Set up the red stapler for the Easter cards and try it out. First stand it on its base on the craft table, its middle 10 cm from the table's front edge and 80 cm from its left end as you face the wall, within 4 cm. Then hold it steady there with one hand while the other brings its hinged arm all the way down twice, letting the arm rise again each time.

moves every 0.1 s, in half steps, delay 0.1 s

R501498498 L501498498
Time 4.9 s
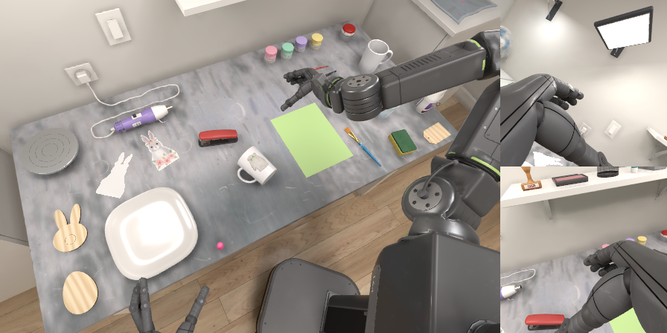C565 R528632360430571508516504599080t513490603i518589604m503590605r489590602l476588586e627577339 L475623250509508599596527489080t513510603i518411604m503411605r489410602l476412586e522678156

R501492498 L501494498
R501480498e500482500 L501480498e500482500
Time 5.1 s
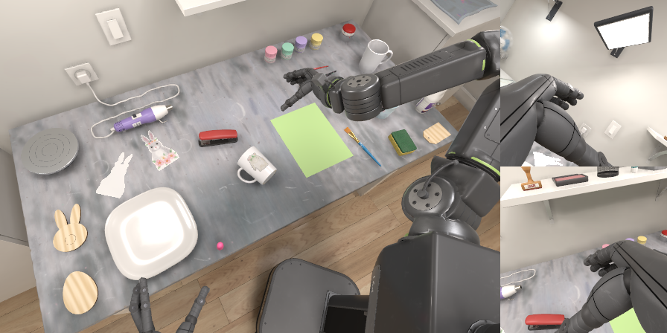C565 R528632360430571508516504599080t513490603i518589604m503590605r489590602l476588586e627577339 L475623250509508599596527489080t513510603i518411604m503411605r489410602l476412586e522678156

R502460497e500464500 L502462497e500464500
R502444497e501448498 L502444497e497448500
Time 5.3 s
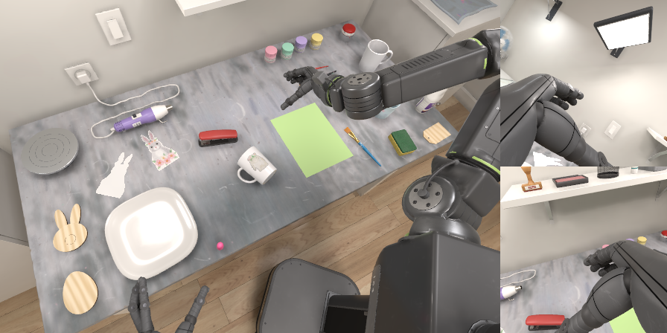C565 R528630360430571508516504599080t513490603i518589604m503590605r489590602l476588586e627577339 L475621250509508599596527489080t513510603i518411604m503411605r489410602l476412586e521677157

R502436497e502442497 L502436497e495444503
R502438497e501444498 L502438497e496444502
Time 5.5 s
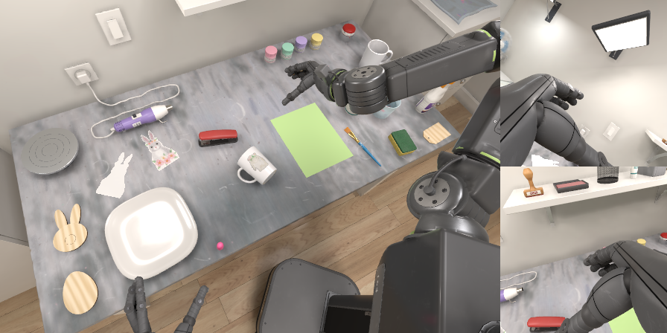C565 R528625360430571508516504599080t513490603i518589604m503590605r489590602l476588586e627572339 L475616250509508599596527489080t513510603i518411604m503411605r489410602l476412586e521673157

R501446498e499448502 L501446498e501446498
R501462498e495458506 L501464498e509454495
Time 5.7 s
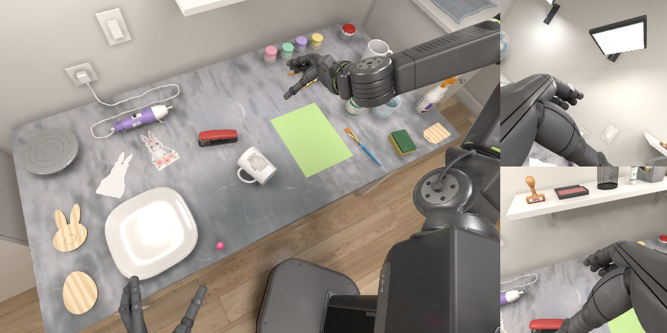C565 R529621360430571508516504599080t513490603i518589604m503590605r489590602l476588586e627568339 L475612250509508599596527489080t513510603i518411604m503411605r489410602l476412586e520668157

hold
hold
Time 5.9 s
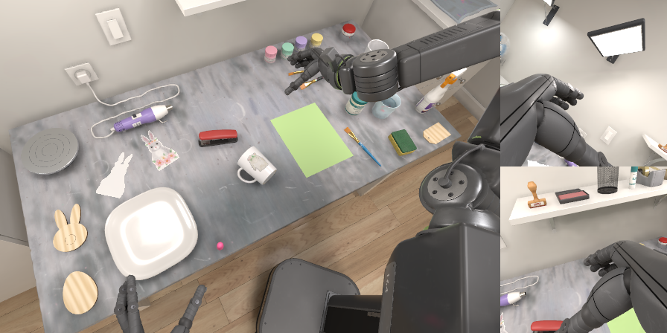C565 R528617360430571508516504599080t513490603i518589604m503590605r489590602l476588586e627563339 L475608250509508599596527489080t513510603i518411604m503411605r489410602l476412586e521664157

R502498497
hold
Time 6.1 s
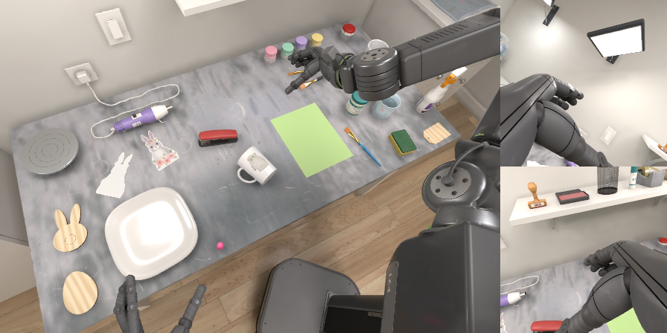C565 R528617360430571508516504599080t513490603i518589604m503590605r489590602l476588586e626562339 L475608250509508599596527489080t513510603i518411604m503411605r489410602l476412586e522663156

hold
R500500497499500502500
R493506492487502507500 L502498497
R481518485464506520500e494518513
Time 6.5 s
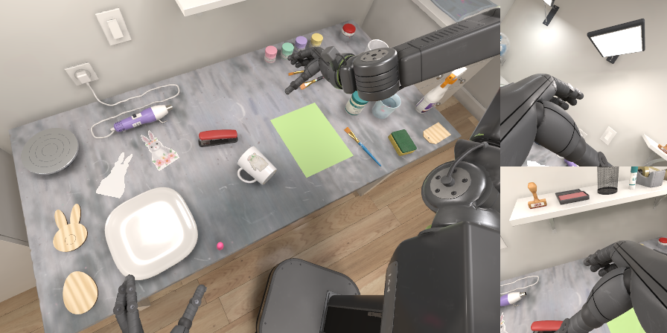C565 R528617360430571508516504599080t513490603i518589604m503590605r489590602l476588586e627562339 L475608250509508599596527489080t513510603i518411604m503411605r489410602l476412586e522663156

R463532473434514534500e491532524
R440540460402522552500e484548536
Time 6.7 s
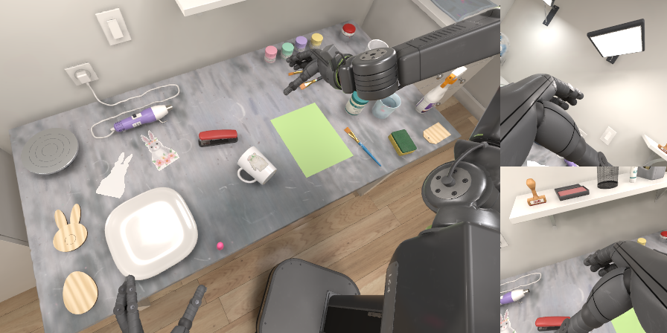C565 R528617360429570506516508598080t513490603i518589604m503590605r489590602l476588586e626564340 L475608250509508599596527489080t513510603i518411604m503411605r489410602l476412586e522663156

R420538449369534564500e479566545
R401524444338548575500e472582552
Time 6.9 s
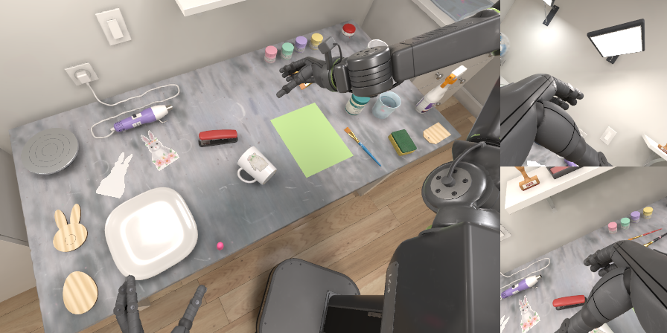C565 R523621356419559492519537591080t513490603i518589604m503590605r489590602l476588586e625567343 L475608250509508599596527489080t513510603i518411604m503411605r489410602l476412586e522663156

R386504450307562581500e460594553
R376482470280574586500e453608552
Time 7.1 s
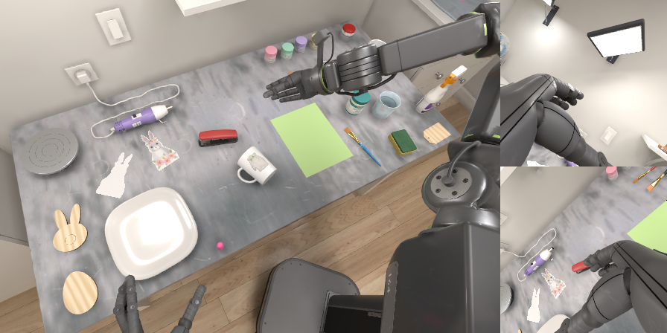C565 R514623351408535482516575564080t513490603i518589604m503590605r489590602l476588586e623573347 L475608250509508599596527489080t513510603i518411604m503411605r489410602l476412586e522663156

R372466503256586584500
R377466548239592580500
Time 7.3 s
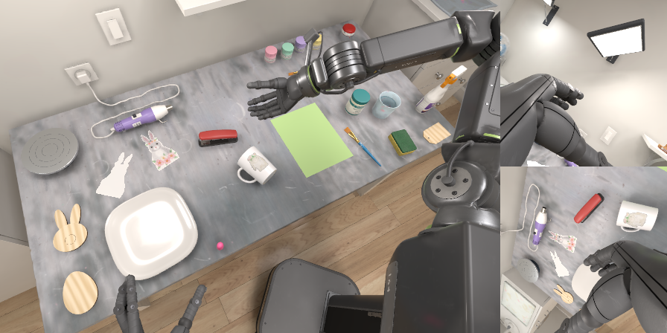C565 R504622348401503490502600508080t513490603i518589604m503590605r489590602l476588586e619582352 L475608250509508599596527489080t513510603i518411604m503411605r489410602l476412586e522663156

R389488593228596577500
R406528630227598576500
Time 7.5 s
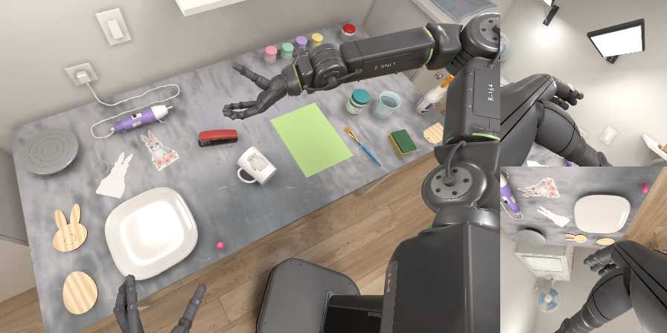C565 R493618351404483522473578443080t513490603i518589604m503590605r489590602l476588586e614592356 L475608250509508599596527489080t513510603i518411604m503411605r489410602l476412586e522663156

R428580647234602574500e407632508
R453636642248606572500e404624495
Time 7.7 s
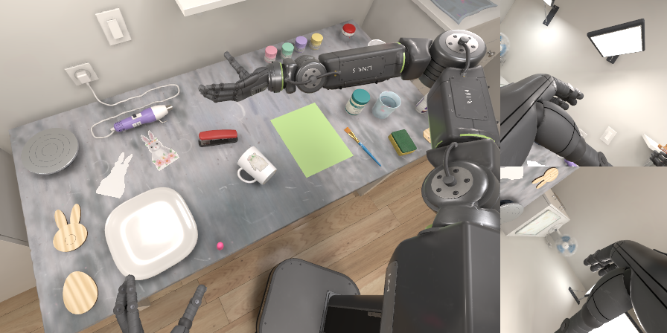C565 R485618362418496557443510418080t513490603i518589604m503590605r489590602l476588586e607603358 L475608250509508599596527489080t513510603i518411604m503411605r489410602l476412586e522663156

R476680617273610567500e404612485
R498708580300614558500e406602476
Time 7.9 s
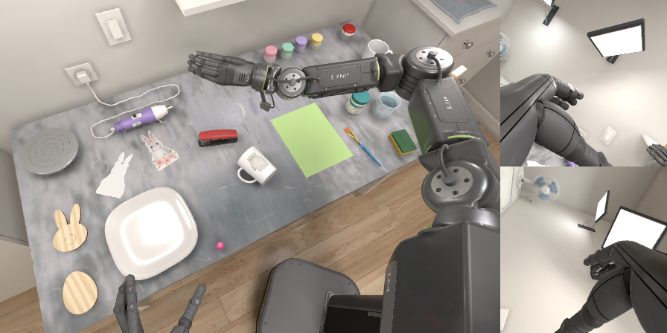C565 R481625372430522568430459442080t513490603i518589604m503590605r489590602l476588586e600614358 L475608250509508599596527489080t513510603i518411604m503411605r489410602l476412586e522663156

R514714540330612546500e414592470
R527702504361606533500e422580466
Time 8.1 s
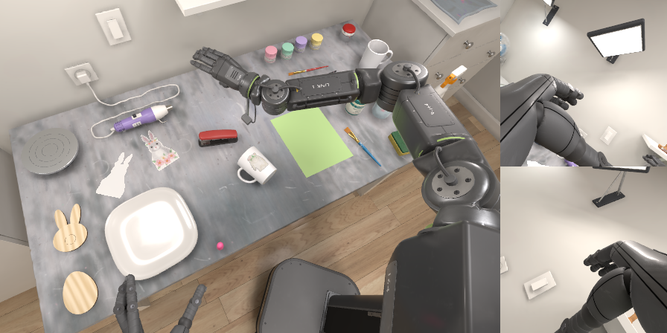C565 R479646384447561558436426519080t513490603i518589604m503590605r489590602l476588586e592622356 L475608250509508599596527489080t513510603i518411604m503411605r489410602l476412586e522663156

R533674478391594521500e434562468
R532638467420578510500e446546472
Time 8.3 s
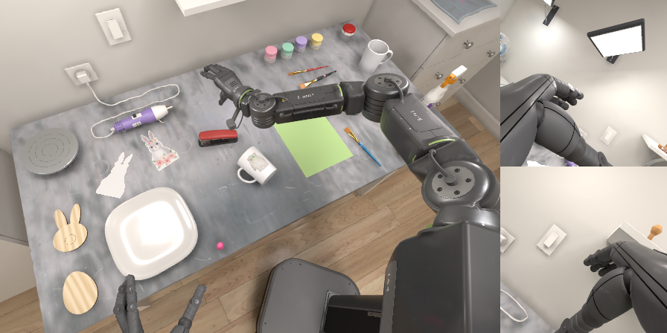C565 R481664385455579542457439566080t513490603i518589604m503590605r489590602l476588586e586629354 L475608250509508599596527489080t513510603i518411604m503411605r489410602l476412586e522663156

R526596467448558504500e456532478
R519556477469534501500
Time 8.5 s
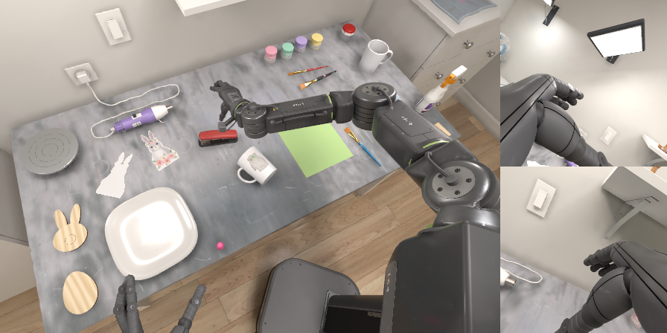C565 R484677383460586530478459588080t513490603i518589604m503590605r489590602l476588586e582633351 L475608250509508599596527489080t513510603i518411604m503411605r489410602l476412586e522663156

hold
R505508494496506499500
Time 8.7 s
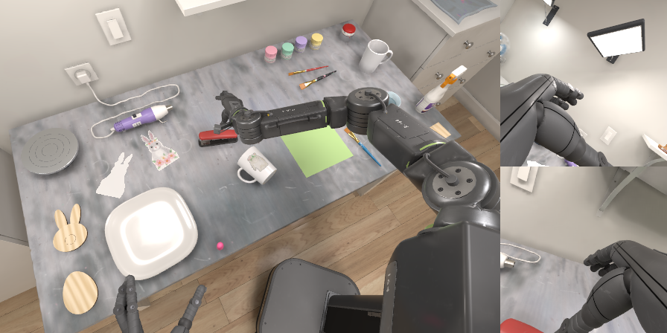C565 R486684380463589525490469594080t513490603i518589604m503590605r489590602l476588586e579635350 L475608250509508599596527489080t513510603i518411604m503411605r489410602l476412586e522663156

R502500497
hold
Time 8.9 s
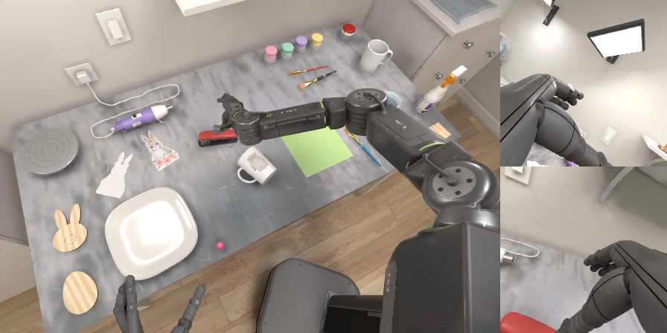C565 R486685380464590524492471595080t513490603i518589604m503590605r489590602l476588586e579636350 L475608250509508599596527489080t513510603i518411604m503411605r489410602l476412586e522663156

hold
hold
hold
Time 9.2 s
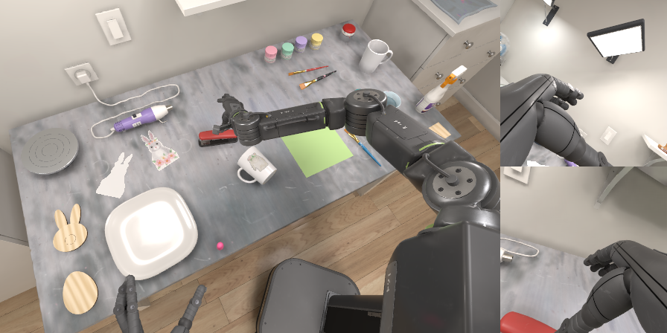C565 R486685380464590525492471595080t513490603i518589604m503590605r489590602l476588586e578636350 L475608250509508599596527489080t513510603i518411604m503411605r489410602l476412586e522663156

R502496497
hold
R502496497
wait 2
R498530499t500505501i500495501m500495500r500495500l500497502
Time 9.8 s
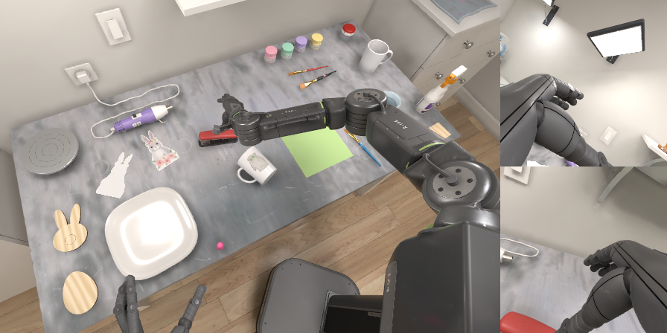C565 R486685379464590525492471595080t513490603i518589604m503590605r489590602l476588586e579636350 L475608250509508599596527489080t513510603i518411604m503411605r489410602l476412586e522663156

R496562499t500510501i500490501m500489500r500489500l500492504
R493586499t500507502i500496501m500496500r500493500l500495503
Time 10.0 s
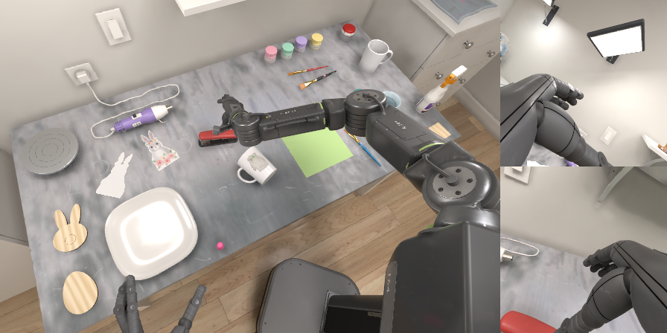C565 R486687379464590525492471595080t513492604i518586605m503587605r490587602l476586587e578636349 L475608250509508599596527489080t513510603i518411604m503411605r489410602l476412586e522663156

R491590498t500520502i500490501m500494500r500494500l500495502
R491582498t500503500i500497500l500499500
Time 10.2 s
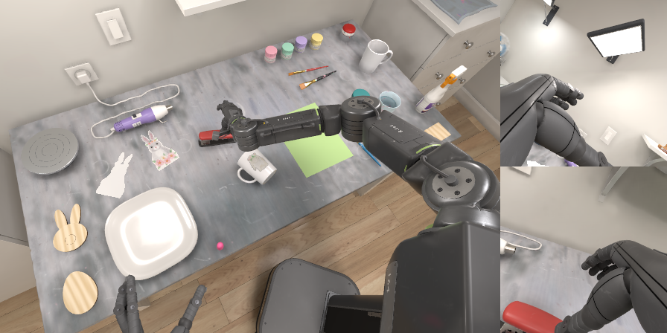C565 R485694380464590525492471595072t513498605i518582606m503582605r490581602l476582589e577639347 L475608250509508599596527489080t513510603i518411604m503411605r489410602l476412586e522663156

R494568498t500499499m500496500r500497500l500498501
R498542499t500494498i500501499m500498500
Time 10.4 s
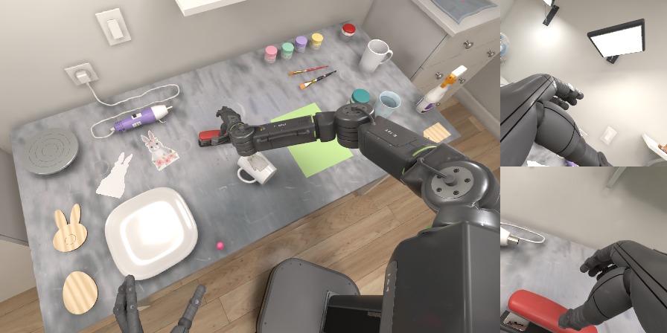C565 R484702380464590525492471595060t513505606i518577606m503579605r490579602l476580589e574643344 L475608250509508599596527489080t513510603i518411604m503411605r489410602l476412586e522663156

Rt500511500i500493500m500495500
Rt500499500i500500499m500499500l501500500
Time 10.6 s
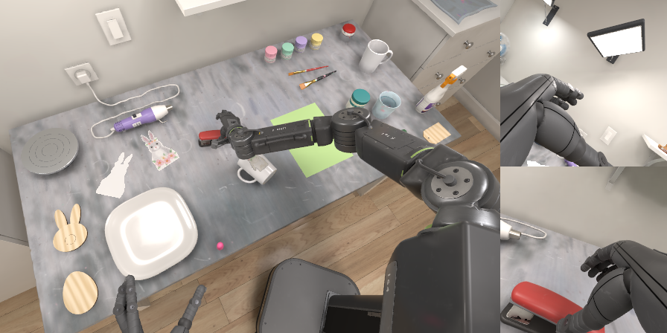C565 R484705380464590525492471595063t513501605i518577605m503578605r490578602l476580590e573645343 L475608250509508599596527489080t513510603i518411604m503411605r489410602l476412586e522663156

Rt500497500i500502500l500499500
R501498498t500494499
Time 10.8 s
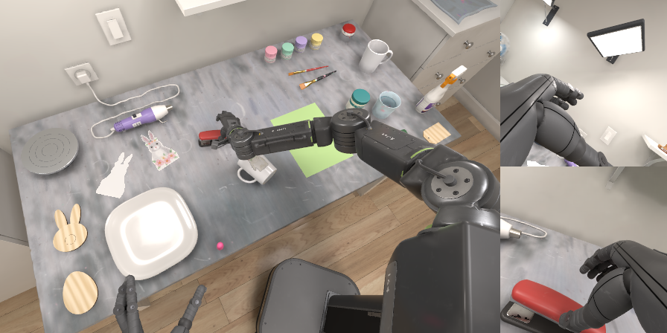C565 R484706380464590525492471595058t513505605i518575605m503576605r490578602l477580590e573645342 L475608250509508599596527489080t513510603i518411604m503411605r489410602l476412586e522663156

hold
R498508499t500502500i500495500m500495500r500495500l500498501
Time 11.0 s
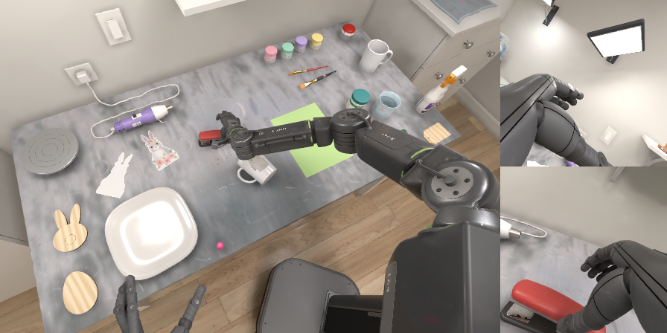C565 R484706380464590525492471595063t513501605i518578605m503577605r490578602l477579590e573645342 L475608250509508599596527489080t513510603i518411604m503411605r489410602l476412586e522663156

R496526502t500504500i500496500l500492502e480506489
R495542503t500504500i500496500m500495500r500495500l500491501
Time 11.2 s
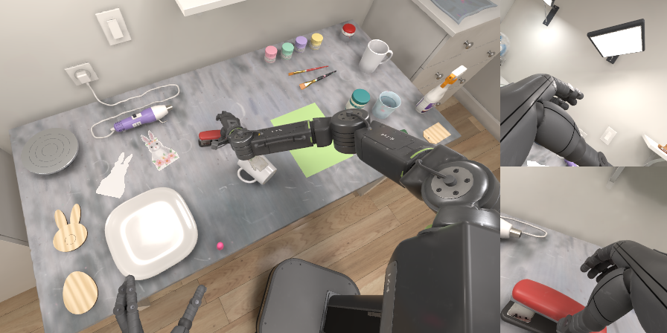C565 R484707380464590525492471595060t513502605i518575605m503575605r490575602l477578591e572645342 L475608250509508599596527489080t513510603i518411604m503411605r489410602l476412586e522663156

R493550505t500503500i500495500m500495500r500495500
R493548505t500504500m500495500r500495500l500495500
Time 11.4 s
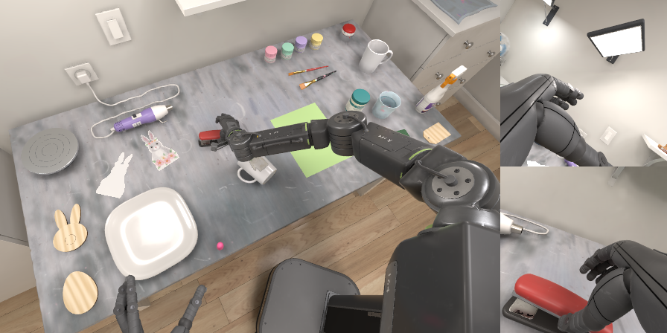C565 R483710380464590525492471595055t513505605i518573605m503572605r490573602l477570592e570646341 L475608250509508599596527489080t513510603i518411604m503411605r489410602l476412586e522663156

R495540503t500504500i500496500m500495500r500495500l500494500
R497526500i500495500m500495500r500495500l500494500
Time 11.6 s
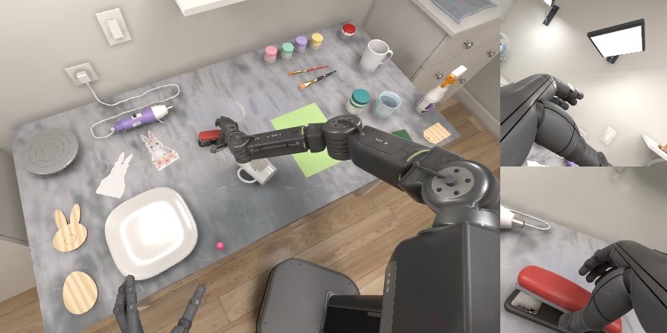C565 R482715381464590525492471595049t513507605i518570605m504568605r490569602l477568592e568648339 L475608250509508599596527489080t513510603i518411604m503411605r489410602l476412586e522663156

Rt500504500i500495500m500495500r500495500l500495500
Rt500504500i500495500m500495500r500495500l500494500
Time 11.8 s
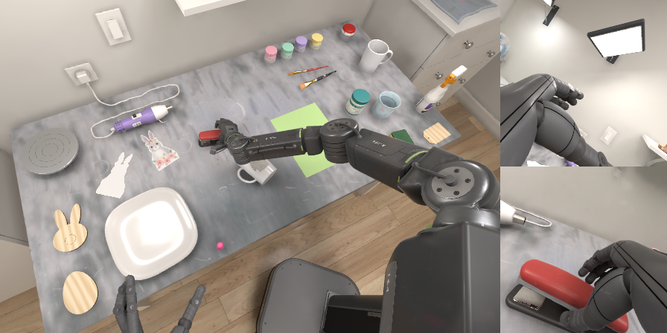C565 R482717381464590524492471595045t513509605i518567605m504565605r490566602l477564591e566649337 L475608250509508599596527489080t513510603i518411604m503411605r489410602l476412586e522663156

Rt500504500i500495500m500495500r500495500l500494500
Rt500505500i500495500m500495500r500495500l501500500
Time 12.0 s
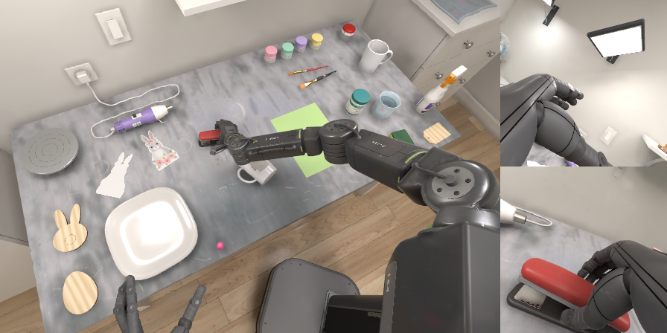C565 R482717381464590525492471595039t513511605i518564605m504563605r490563602l477561592e566649336 L475608250509508599596527489080t513510603i518411604m503411605r489410602l476412586e522663156

R501500498t500505500i500494500m500497500r500498500l500501500
Rt500505500i500494500m500500499r500501500l500501500
